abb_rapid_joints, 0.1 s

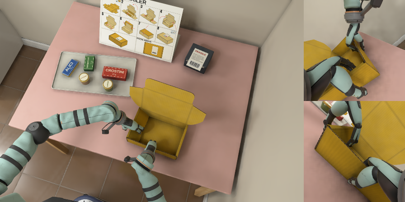R joints 38 35 -30 108 46 -97 75, 549 -170 797, 6 0 -100, 100 0 6, 0, tips 12 33 104, 18 41 105, 3 43 104. L joints 81 22 -65 58 109 -62 -17, 589 -56 824, -1 0 -100, -23 97 0, 57, tips 12 -5 104, 18 -74 105, 3 -76 105. Torso joints 196. Base. Camera 297 -293 2080, 35 16 -93, 41 -91 0
T_ROB_R: MoveAbsJ [38.2,34.7,-29.7,107.5,46.4,-96.7,74.6], vmax, fine, tool0;
T_ROB_R: g_MoveTo 0.0;
T_ROB_R: Set_thumb [12.0,32.9,104.4];
T_ROB_R: Set_index [17.6,41.3,105.2];
T_ROB_R: Set_middle [3.1,42.8,104.1];
T_ROB_L: MoveAbsJ [81.3,21.7,-64.8,57.7,108.9,-62.4,-16.6], vmax, fine, tool0;
T_ROB_L: g_MoveTo 57.2;
T_ROB_L: Set_thumb [12.4,-5.0,104.2];
T_ROB_L: Set_index [17.9,-73.9,105.5];
T_ROB_L: Set_middle [3.1,-75.6,105.3];
Set_torso [196.5];
Set_base [0.0,0.0,0.0];

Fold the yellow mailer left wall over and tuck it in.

T_ROB_R: MoveAbsJ [37.8,34.7,-30.1,106.7,45.8,-95.6,74.1], vmax, fine, tool0;
T_ROB_R: Set_thumb [18.1,68.5,83.3];
T_ROB_R: Set_index [15.1,17.5,91.6];
T_ROB_R: Set_middle [4.4,31.6,98.0];
T_ROB_L: MoveAbsJ [80.2,21.4,-64.8,56.8,108.6,-61.9,-17.9], vmax, fine, tool0;
T_ROB_L: g_MoveTo 56.5;
T_ROB_L: Set_thumb [13.1,-4.9,104.3];
T_ROB_L: Set_index [18.0,-74.3,105.8];
T_ROB_L: Set_middle [2.9,-73.8,106.0];
Set_base [0.1,0.0,0.0];
